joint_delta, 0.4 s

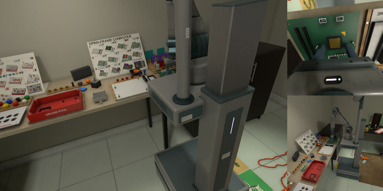R joints 8 34 -1 141 24 5 -31, 369 -29 36, 1 1 -100, 3 100 1, 65. Torso joints 538. Base. Camera -582 492 544, 81 -25 -52, -35 -93 -11

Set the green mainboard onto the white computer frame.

R508500506501499499498471 B500500500
